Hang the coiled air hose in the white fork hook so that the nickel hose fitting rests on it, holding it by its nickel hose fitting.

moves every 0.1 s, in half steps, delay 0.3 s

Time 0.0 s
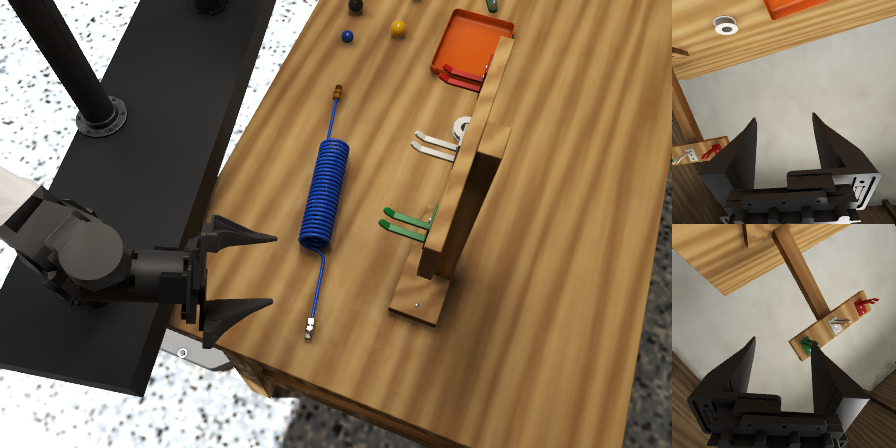C563 R482663309597523501514438578075 L531664445588521458545486588075

hold
R500504497504502501500
R501512496513504504500
R503524491523506508500
R504536487530508512500
R503544483534510516500
R503548483534510519500
R503550483534510522500
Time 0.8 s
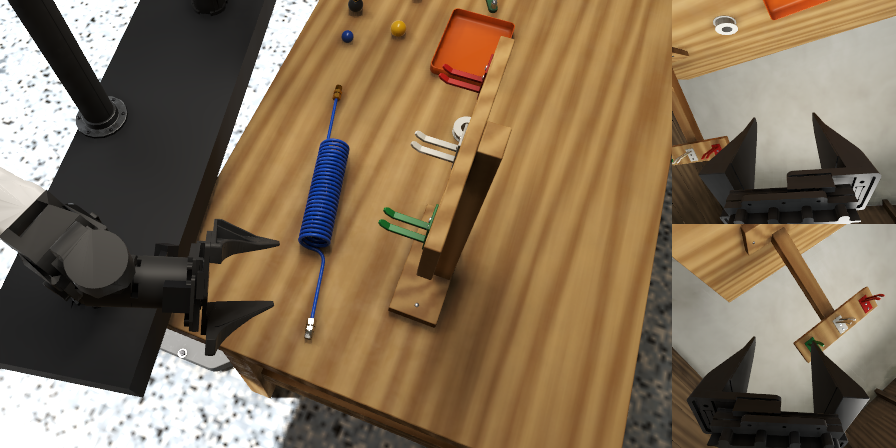C563 R482666308597526500518432571075 L531664445588521458545486588075

R503550483534510525500
R504546482533510526500
R504544482532508528465
R504542484532508528500
R504542487532508531500
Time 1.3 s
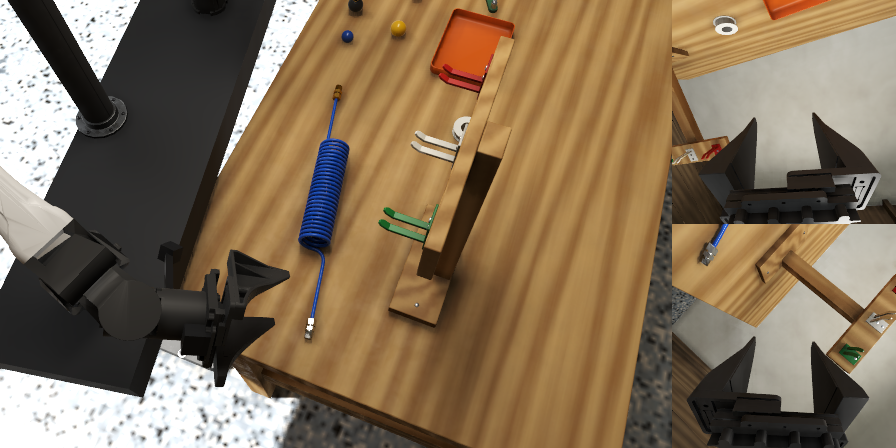C563 R482677304591542502536420548075 L531664445588521458545486588075

R503542489530508532500
R504540490527508532500
R503540489527508532500
R501538490529508533500
R500538492527506535500
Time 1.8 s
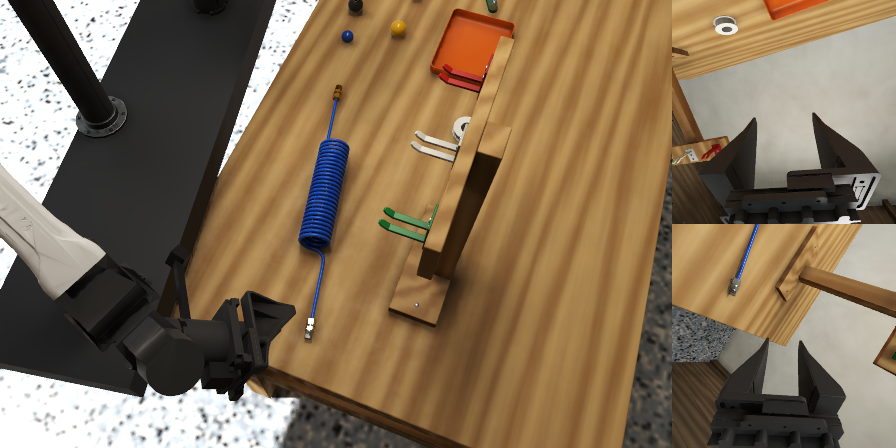C563 R483687301579561510558422525040 L531664445588521458545486588075

R498536493527506535500
R500536494525506535500
R500534497525506535500
R500530497525506535500
R499528499526506536500
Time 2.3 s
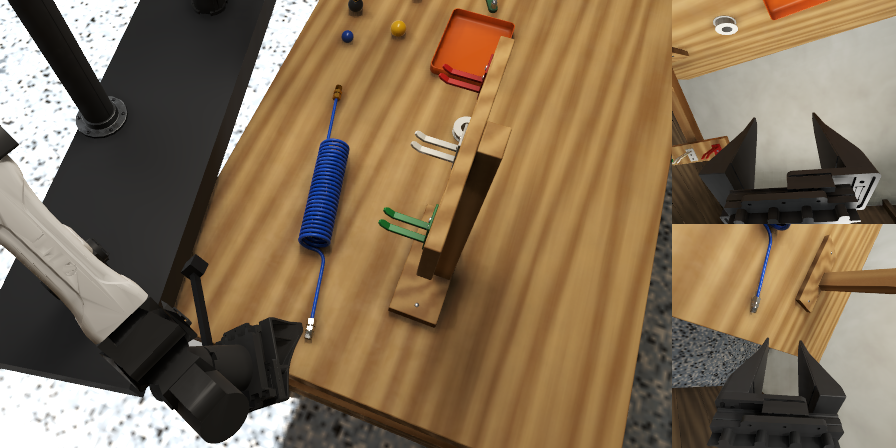C563 R483696300561576522577437506040 L531664445588521458545486588075

R499528501526506536500
R497528503525504538500
R497526506525504538500
R499524507525504538500
R497520509523504534500
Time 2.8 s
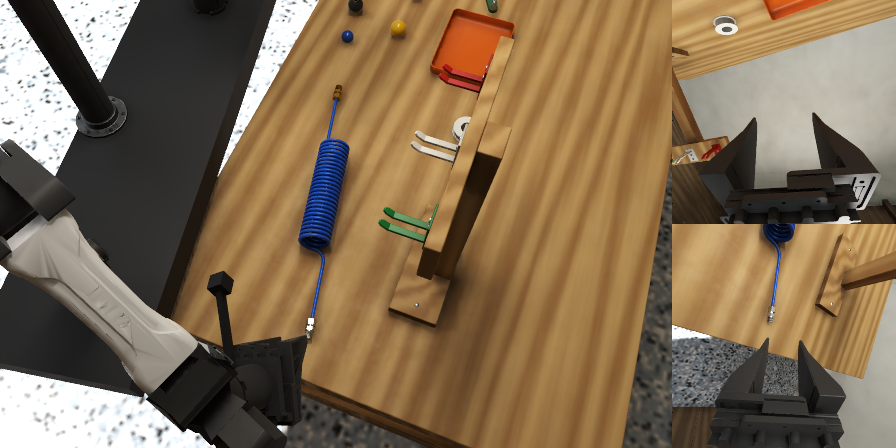C563 R483703300539585536592461491040 L531664445588521458545486588075

R499518507522502532500
R499516507517502528500
R500514506513500524500
R500508506509500517500
hold
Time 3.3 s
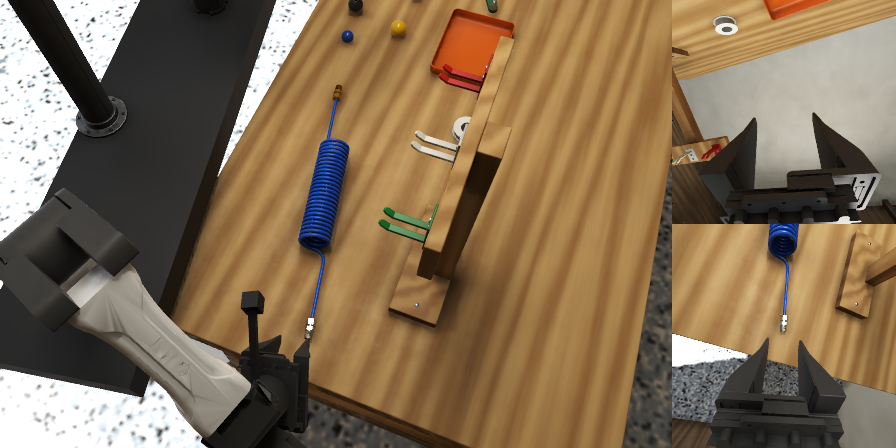C563 R483707301517584552598490484040 L531664445588521458545486588075

hold
R501506501
R509520517
R515536534
R516548544500498500500
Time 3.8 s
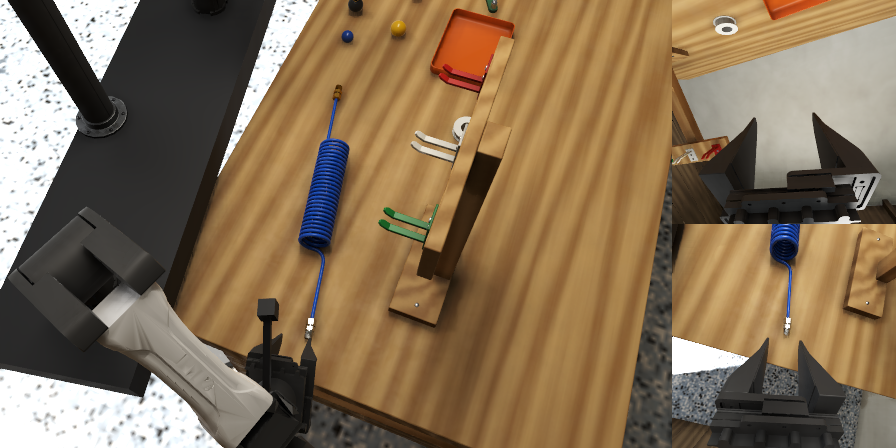C563 R483708302510582556599500483040 L531664445588521458545486588075

R516554544
R513552535501498501500
R510546527
R506534517
R502524510
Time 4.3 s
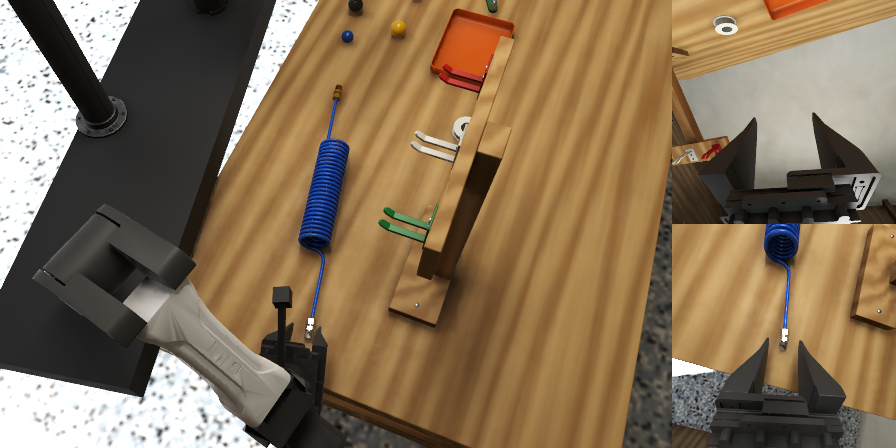C563 R486717310509582556599499484040 L531664445588521458545486588075

hold
hold
hold
R499504504503500500460
hold
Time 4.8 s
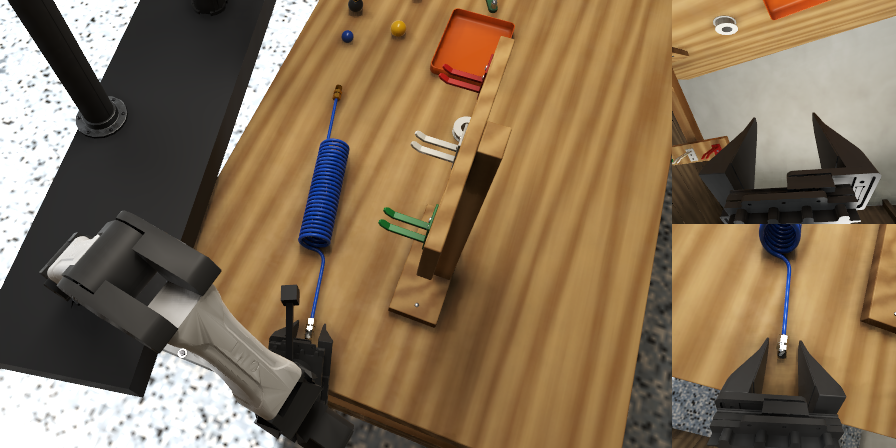C563 R487723312509582556599500485040 L531664445588521458545486588075

hold
hold
R499500504500500500500
R499492504494498494500
R499480504487496487500
R501464504480494481500
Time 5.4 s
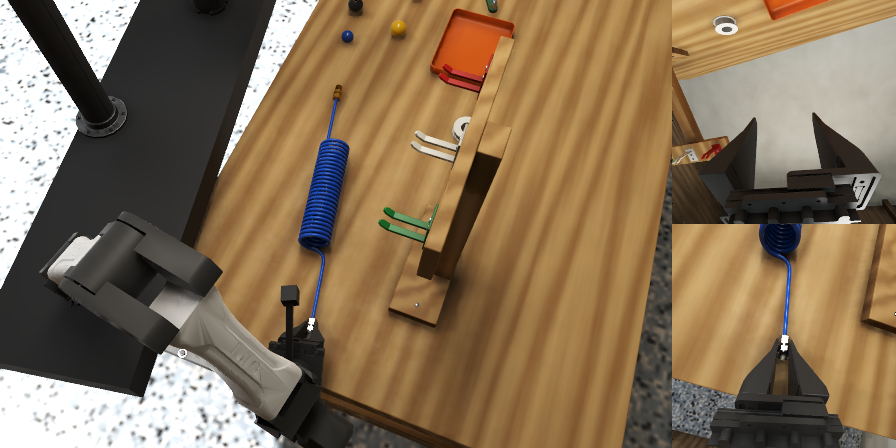C563 R487723312509582557599500485015 L531664445588521458545486588075

R506452503476494476500
R507446504471492472500
R506444508470492471500
R503442514468492472500
R503440517470490474500
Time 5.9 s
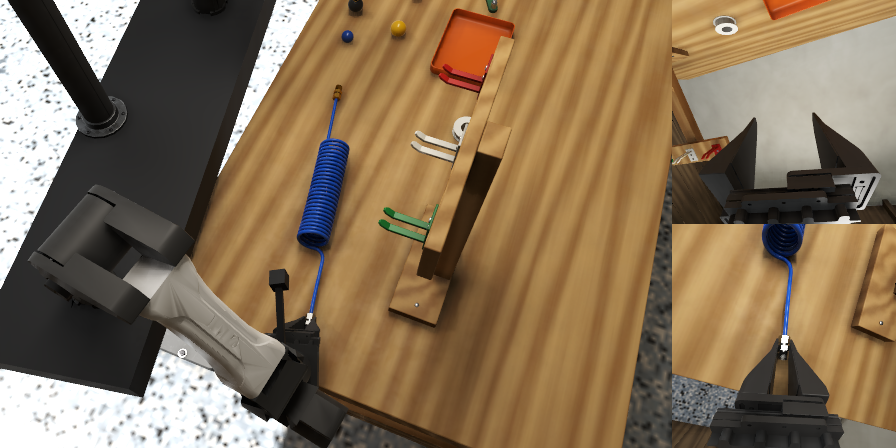C563 R487718313516587547599488489015 L531664445588521458545486588075

R506436520470490474500
R510434524468488472500
R513430527468488472500
R515428528467488474500
R516426529468488475500
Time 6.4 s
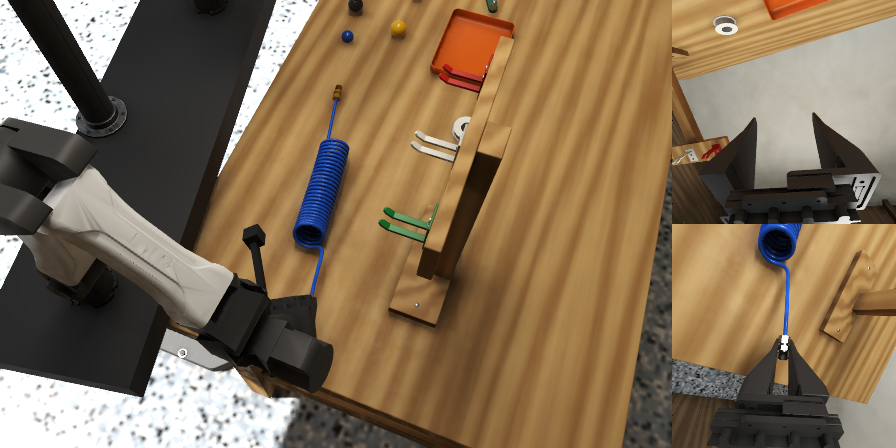C563 R489705315533591527594465502015 L531664445588521458545486588075

R516426532467486477500
R518422534467486477500
R522416535466486475500
R525412538464484477500
R528412541466482478500
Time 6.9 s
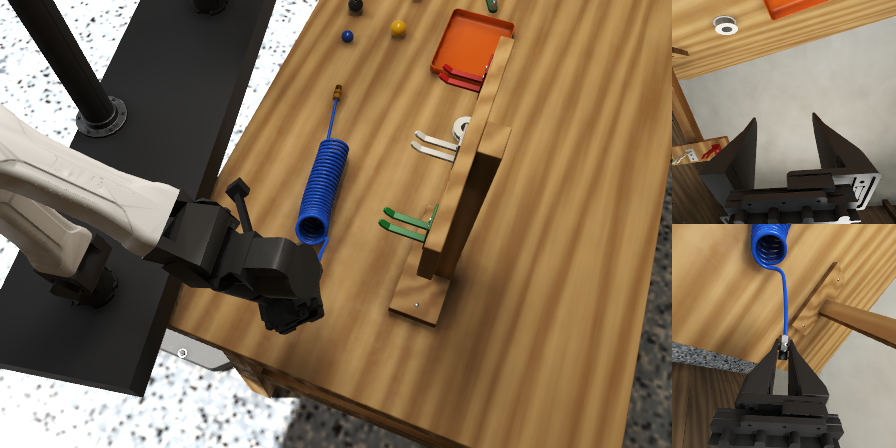C563 R492689322549587507584450523015 L531664445588521458545486588075

R529410542466482481500
R530410543464482482500
R530408546464482482500
R533412546463480484500
R533420543463480486500
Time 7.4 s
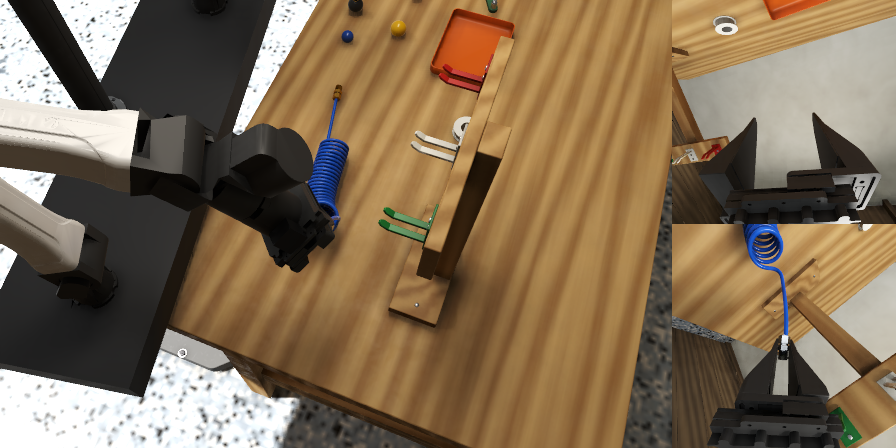C563 R497671330562578491571449548015 L531664445588521458545486588075

R535422542462480491500
R536422538463482492500
R537422533462480494500
R537428525462480496500
R534434519462482499500
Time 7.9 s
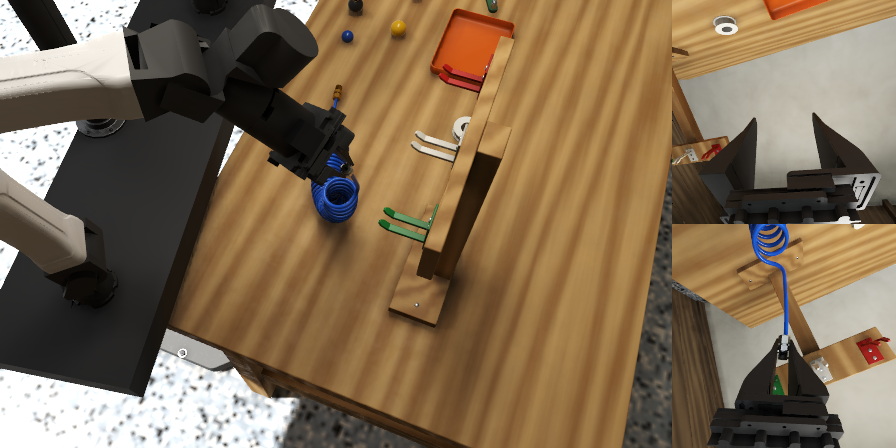C563 R504653340572567480556461573015 L531664445588521458545486588075

R533444512465484502500
R528454508468486502500
R523464502473488502500
R517472500479490502500
hold
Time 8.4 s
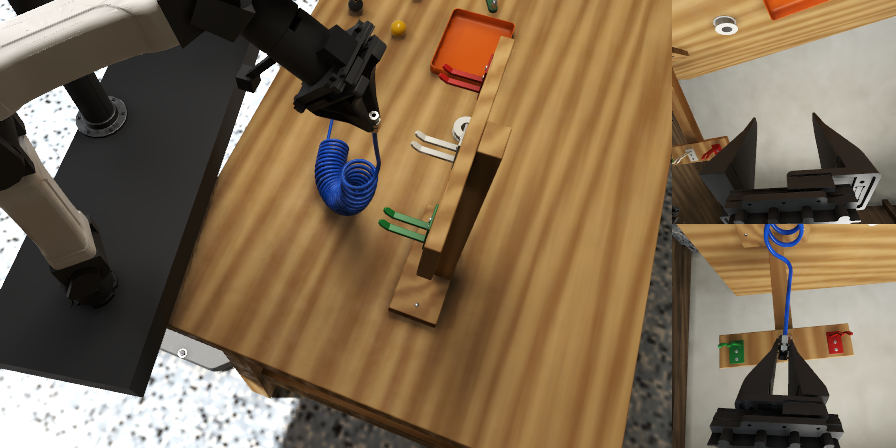C563 R512638346575560473543486589015 L531664445588521458545486588075

hold
R504490499499500499500
hold
hold
hold
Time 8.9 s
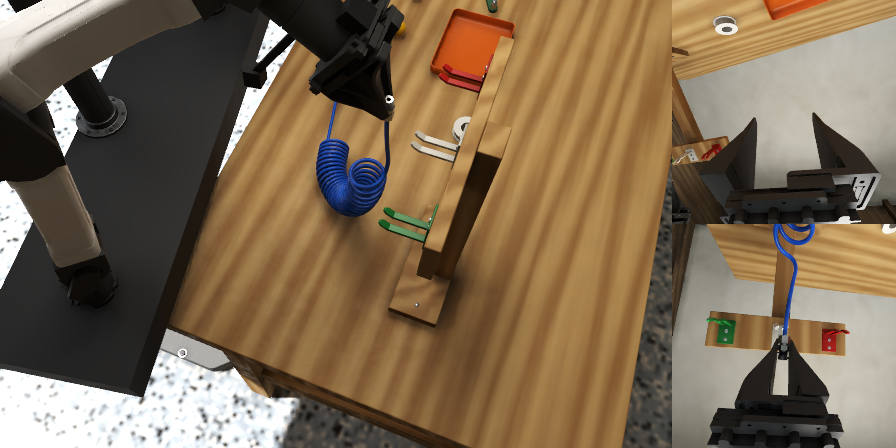C563 R515634346576558470537500593015 L531664445588521458545486588075

R508500494
R514506488
R524508484
R531504480500502497500
R536500480
R539498482
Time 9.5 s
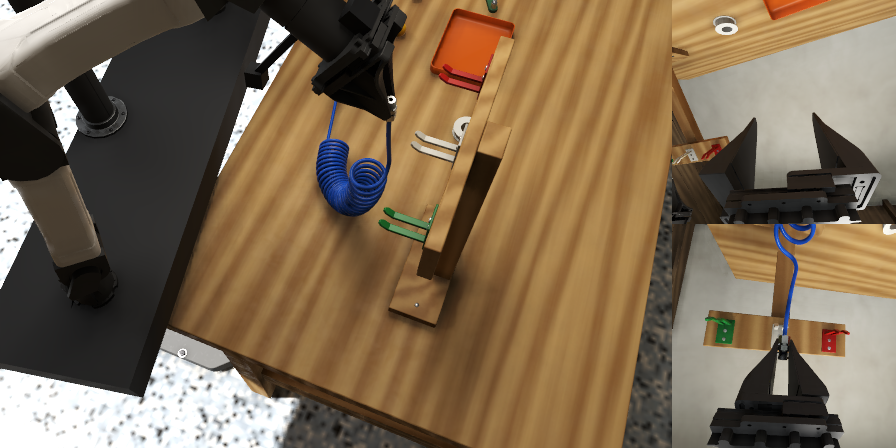C563 R515634345575558470537500593015 L531664445588521458545486588075

R542494485
R544492487
R542494485
R539498482
R531502485
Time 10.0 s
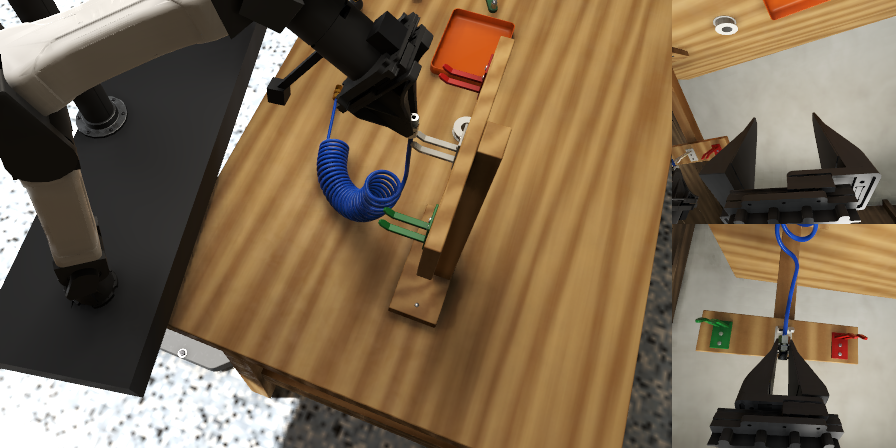C563 R522637341575559469537501593015 L531664445588521458545486588075

R520506488
R513506490
R508508491
hold
hold
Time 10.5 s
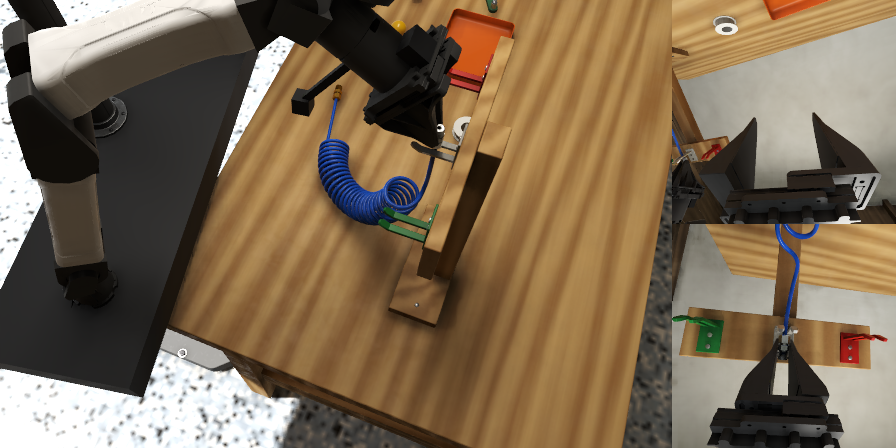C563 R529638339575559470537500593015 L531664445588521458545486588075

hold
hold
R500500500500500500500
hold
hold
hold
R500500500
hold
hold
hold
R500500500500500500519
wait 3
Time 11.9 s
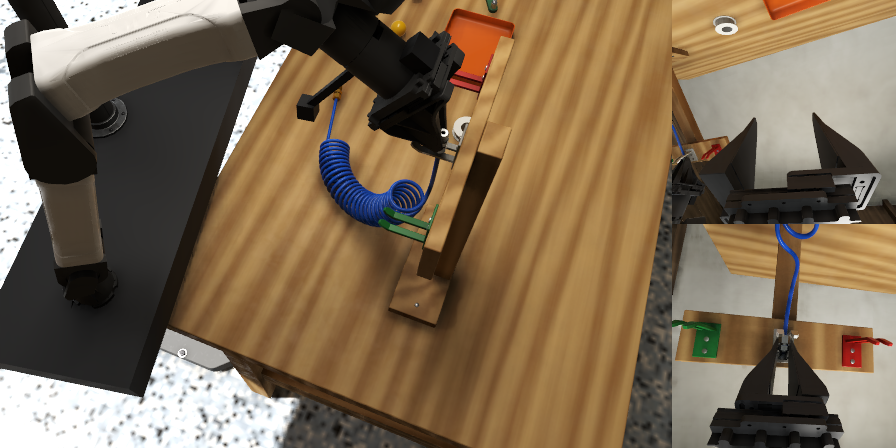C563 R530640339576558470537500593017 L531664445588521458545486588075

hold
R489494500499500499500
R475484503499502499540
R452476509499502499540
R434470522500500500525
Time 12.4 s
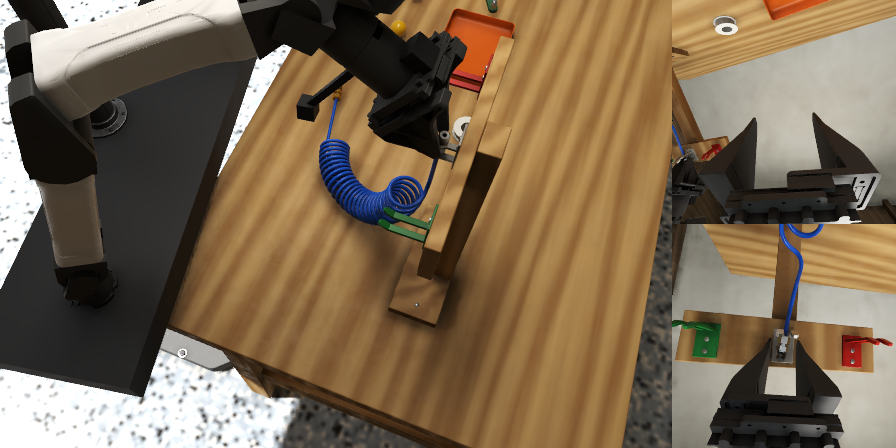C563 R530640339576558470537500593034 L531664445588521458545486588075

R414472534
R402476538
R406484534
R418488524
R446494512
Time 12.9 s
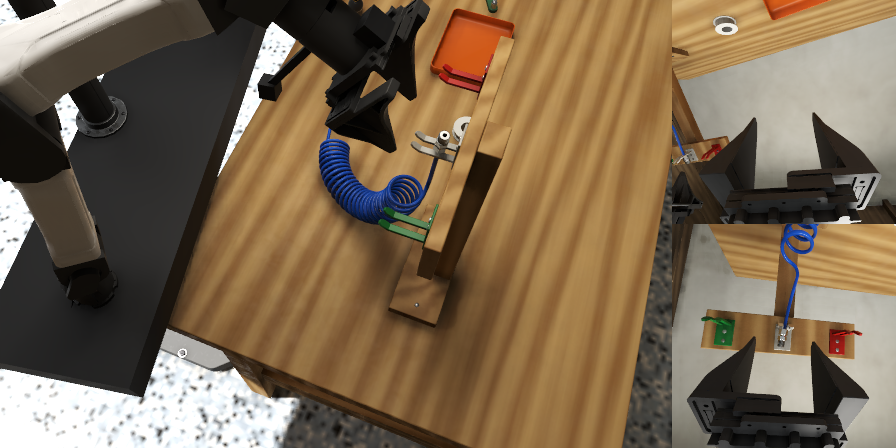C563 R516634344576558470537500593075 L531664445588521458545486588075

R472498503
hold
hold
hold
hold
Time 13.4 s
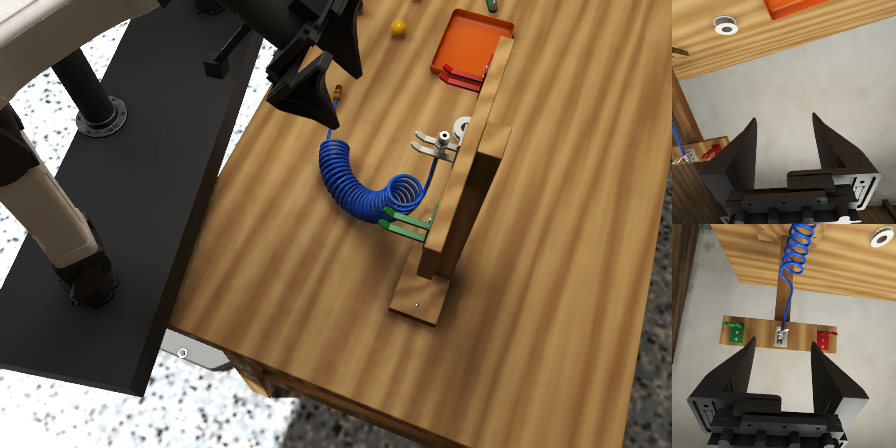C563 R503633349576558470537500593075 L531664445588521458545486588075

hold
hold
hold
hold
hold
